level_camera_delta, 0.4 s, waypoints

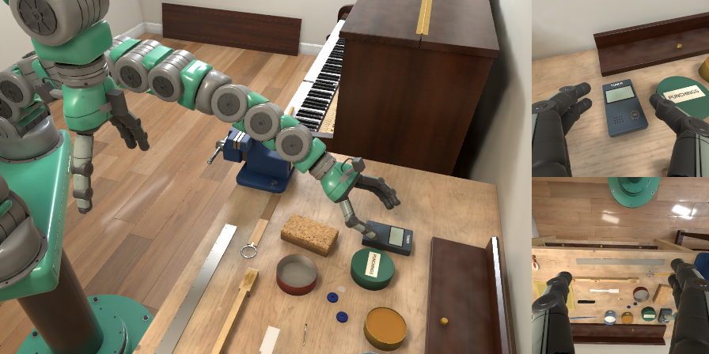R -227 385 481, 0 100 0, 25 0 97, 126, tips 0 -75 146, 12 74 147, -12 74 147. L 241 619 612, 76 50 -42, -55 13 -83, 78, tips 0 48 145, 12 -47 147, -12 -47 147. Camera 682, 0 64 77, 100 0 0

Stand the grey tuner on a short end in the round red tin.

R500500500 L498536500500501500501t500499500i500500500m500500500
